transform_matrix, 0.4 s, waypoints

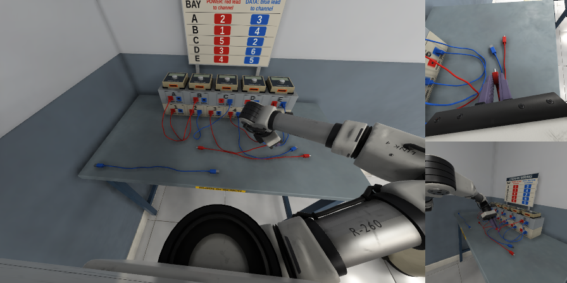R 642 -218 96, 21 -61 -77, -95 -33 1, 12. Base. Head 5 50. Camera 247 6 544, 64 6 -76, 9 -100 0
matrix: 0.254 -0.945 0.206 0.642 -0.723 -0.327 -0.608 -0.218 0.642 0.006 -0.767 0.096; gripper: 0.012
base: 0.000 0.000 0.000
head: 0.088 0.871

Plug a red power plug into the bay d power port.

matrix: 0.544 -0.707 0.452 0.734 -0.540 -0.707 -0.457 -0.165 0.643 0.005 -0.766 0.131; gripper: 0.000
